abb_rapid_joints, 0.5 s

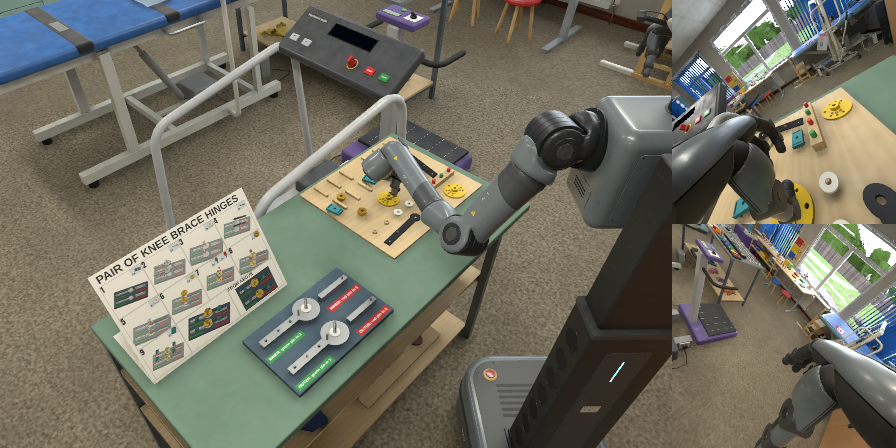R joints 86 79 -53 120 -102 99 -102, 472 -154 476, 0 -1 -100, 94 -34 0, 96, tips 17 -13 122, 29 106 123, 6 107 125, -18 107 121. L joints -11 28 24 96 72 -67 -56, 455 459 69, 17 -15 -97, -85 47 -22, 22, tips 17 -19 107, 26 -73 109, 6 -43 74, -13 -40 66. Torso joints 770. Base. Camera -823 680 1142, 72 -1 -70, -1 -100 0
T_ROB_R: MoveAbsJ [86.1,78.9,-52.8,120.3,-102.4,99.2,-102.3], vmax, fine, tool0;
T_ROB_R: g_MoveTo 96.0;
T_ROB_R: Set_thumb [16.8,-12.7,121.9];
T_ROB_R: Set_index [29.1,106.0,123.5];
T_ROB_R: Set_middle [5.6,107.0,124.6];
T_ROB_R: Set_ring [-18.0,106.8,121.1];
T_ROB_L: MoveAbsJ [-10.9,28.2,23.6,95.6,71.7,-67.0,-55.7], vmax, fine, tool0;
T_ROB_L: g_MoveTo 22.4;
T_ROB_L: Set_thumb [17.4,-19.5,107.2];
T_ROB_L: Set_index [26.4,-73.4,108.8];
T_ROB_L: Set_middle [5.6,-43.4,74.5];
T_ROB_L: Set_ring [-13.1,-40.5,66.4];
Set_torso [769.7];
Set_base [0.0,0.0,0.0];

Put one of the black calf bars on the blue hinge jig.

T_ROB_R: MoveAbsJ [86.1,79.0,-52.7,120.3,-102.4,99.2,-102.4], vmax, fine, tool0;
T_ROB_L: MoveAbsJ [13.7,30.0,12.2,70.5,72.7,-65.1,-66.8], vmax, fine, tool0;
T_ROB_L: g_MoveTo 22.5;
T_ROB_L: Set_thumb [17.3,-19.6,107.1];
T_ROB_L: Set_index [26.6,-72.9,109.2];
T_ROB_L: Set_middle [5.6,-43.6,74.2];
T_ROB_L: Set_ring [-13.3,-40.4,65.7];
